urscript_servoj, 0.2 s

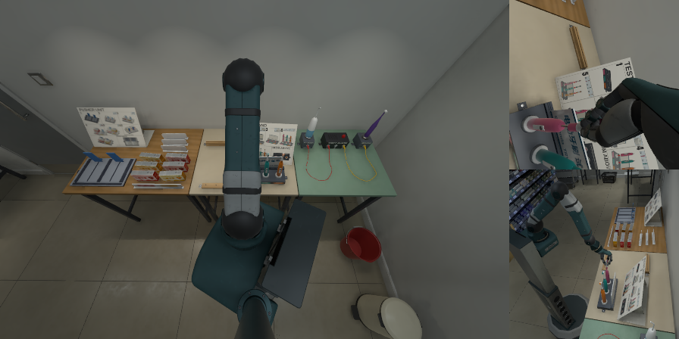R joints 65 42 125 -19 -33, 252 -428 273, -30 -15 -94, 77 -62 -15, 0, tips 16 37 124, 23 47 124, 6 53 126. Torso joints 937. Base. Head -64 57. Camera -29 111 1055, 24 -48 -84, -90 -44 0
servoj([1.1355, 0.7360, 2.1737, -0.3400, -0.5823])
rq_move(255)
set_thumb([0.016, 0.037, 0.124])
set_index([0.023, 0.047, 0.124])
set_middle([0.006, 0.053, 0.126])
set_torso([0.937])
set_base([0.000, 0.000, 0.0000])
set_head([-1.1136, 1.0016])

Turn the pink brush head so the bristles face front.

servoj([1.1299, 0.7396, 2.1943, -0.3907, -0.6162])
set_thumb([0.015, 0.042, 0.123])
set_index([0.023, 0.045, 0.124])
set_middle([0.006, 0.050, 0.124])
set_base([0.000, 0.000, 0.0003])
